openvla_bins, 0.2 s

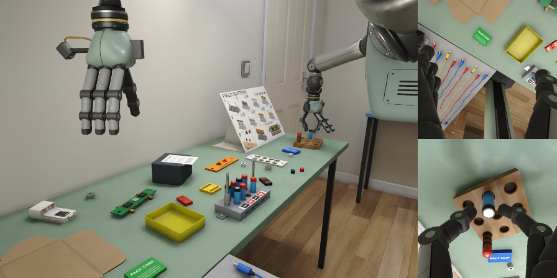R 514 -51 1469, 1 96 27, 68 20 -71, 28, tips 0 -24 145, 23 103 129, 0 22 147, -23 103 129. L -164 -42 533, 1 96 27, 13 -27 95, 126, tips 0 76 145, 23 -74 147, 0 -74 147, -23 -74 147. Base. Camera 428, -1 -96 -27

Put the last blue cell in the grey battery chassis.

127 128 127 128 128 128 57 128 128 128 128 128 128 128 128 128 128 128 128 128 128 128 128 128 128 255 128 128 128 128 128 128 128 128 128 128 128 128 128 128 128
